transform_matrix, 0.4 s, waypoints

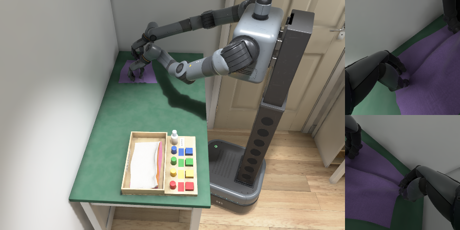R 762 -165 38, -1 0 -100, 92 38 -1, 0, tips 17 46 121, 25 58 124, 6 57 124, -13 53 121. L 687 -1 20, 1 1 -100, -89 -45 -1, 22, tips 17 -27 124, 25 -66 125, 6 -66 125, -14 -67 121. Base. Camera -38 1127 1051, 27 -64 -72, -92 -40 0
right matrix: -0.383 0.924 -0.006 0.762 0.924 0.383 0.000 -0.165 0.003 -0.005 -1.000 0.038; gripper: 0.000; thumb: 0.017 0.046 0.121; index: 0.025 0.058 0.124; middle: 0.006 0.057 0.124; ring: -0.013 0.053 0.121
left matrix: 0.449 -0.894 0.008 0.687 -0.894 -0.449 0.013 -0.001 -0.008 -0.013 -1.000 0.020; gripper: 0.022; thumb: 0.017 -0.027 0.124; index: 0.025 -0.066 0.125; middle: 0.006 -0.066 0.125; ring: -0.014 -0.067 0.121
base: 0.000 0.000 0.000

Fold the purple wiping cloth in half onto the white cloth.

right thumb: 0.021 0.070 0.107; index: 0.023 0.040 0.117; middle: 0.006 0.047 0.119
left matrix: 0.449 -0.893 0.008 0.687 -0.893 -0.449 0.013 -0.002 -0.008 -0.013 -1.000 0.018; gripper: 0.023; thumb: 0.017 -0.026 0.124
